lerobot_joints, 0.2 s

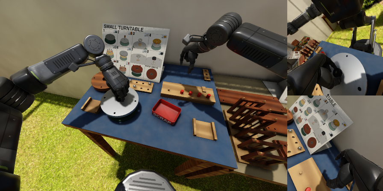R joints 107 37 -87 84 76 -67 33, 641 -153 151, 0 0 -100, 96 29 0, 48, tips 15 4 125, 15 89 125, 7 44 74, -10 40 66, -22 39 59. L joints 93 43 -76 90 122 -92 -77, 458 158 91, 0 0 -100, 59 81 0, 16, tips 15 -25 125, 15 -69 126, 6 -43 74, -10 -40 66, -22 -39 59. Torso joints 187. Base. Head 6 40. Camera 157 8 465, 65 8 -76, 10 -100 -2
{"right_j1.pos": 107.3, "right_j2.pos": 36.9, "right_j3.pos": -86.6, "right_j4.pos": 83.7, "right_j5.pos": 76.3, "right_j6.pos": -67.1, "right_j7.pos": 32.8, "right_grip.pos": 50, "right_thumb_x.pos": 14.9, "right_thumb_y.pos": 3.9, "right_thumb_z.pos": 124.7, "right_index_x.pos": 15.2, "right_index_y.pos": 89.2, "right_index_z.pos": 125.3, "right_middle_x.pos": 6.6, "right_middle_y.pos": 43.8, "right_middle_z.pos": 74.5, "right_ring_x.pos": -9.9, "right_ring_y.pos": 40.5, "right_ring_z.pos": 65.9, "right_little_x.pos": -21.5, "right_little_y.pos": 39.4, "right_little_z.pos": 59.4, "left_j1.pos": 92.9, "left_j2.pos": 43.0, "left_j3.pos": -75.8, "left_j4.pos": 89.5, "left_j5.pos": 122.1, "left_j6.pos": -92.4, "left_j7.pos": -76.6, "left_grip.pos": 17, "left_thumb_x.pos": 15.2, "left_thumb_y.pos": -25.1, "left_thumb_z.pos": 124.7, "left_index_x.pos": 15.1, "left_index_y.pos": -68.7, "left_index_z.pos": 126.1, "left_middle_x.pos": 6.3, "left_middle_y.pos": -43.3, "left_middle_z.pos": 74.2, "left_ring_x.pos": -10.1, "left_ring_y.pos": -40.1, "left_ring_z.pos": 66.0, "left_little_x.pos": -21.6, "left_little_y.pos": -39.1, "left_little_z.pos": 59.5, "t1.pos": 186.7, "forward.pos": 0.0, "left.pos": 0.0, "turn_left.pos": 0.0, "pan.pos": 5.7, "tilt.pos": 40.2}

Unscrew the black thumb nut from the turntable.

{"right_j1.pos": 107.3, "right_j2.pos": 36.9, "right_j3.pos": -86.6, "right_j4.pos": 83.7, "right_j5.pos": 76.3, "right_j6.pos": -67.1, "right_j7.pos": 32.8, "right_grip.pos": 50, "right_thumb_x.pos": 15.2, "right_thumb_y.pos": 4.5, "right_thumb_z.pos": 124.6, "right_index_x.pos": 15.3, "right_index_y.pos": 89.1, "right_index_z.pos": 125.2, "right_middle_x.pos": 6.6, "right_middle_y.pos": 43.8, "right_middle_z.pos": 74.6, "right_ring_x.pos": -9.9, "right_ring_y.pos": 40.5, "right_ring_z.pos": 66.0, "right_little_x.pos": -21.3, "right_little_y.pos": 39.4, "right_little_z.pos": 59.1, "left_j1.pos": 92.9, "left_j2.pos": 43.0, "left_j3.pos": -75.8, "left_j4.pos": 89.6, "left_j5.pos": 122.0, "left_j6.pos": -92.4, "left_j7.pos": -76.6, "left_grip.pos": 0, "left_thumb_x.pos": 20.7, "left_thumb_y.pos": -68.3, "left_thumb_z.pos": 103.6, "left_index_x.pos": 24.0, "left_index_y.pos": -24.9, "left_index_z.pos": 101.5, "left_middle_x.pos": 6.3, "left_middle_y.pos": -43.3, "left_middle_z.pos": 71.2, "left_ring_x.pos": -10.1, "left_ring_y.pos": -40.1, "left_ring_z.pos": 63.0, "left_little_x.pos": -20.6, "left_little_y.pos": -39.1, "left_little_z.pos": 56.5, "t1.pos": 186.7, "forward.pos": 0.0, "left.pos": 0.1, "turn_left.pos": 0.0, "pan.pos": 5.7, "tilt.pos": 40.2}
